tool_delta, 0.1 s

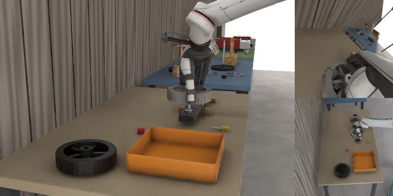R 142 273 1181, 0 100 1, -1 -1 100, 136, tips 21 -16 174, 30 156 173, 6 150 178, -18 148 173, -39 146 146. Camera 382, 0 24 97, 100 0 0

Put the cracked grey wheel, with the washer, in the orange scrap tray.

R500501475500500500496t498521504i500486505m500489501r500500501l500500500
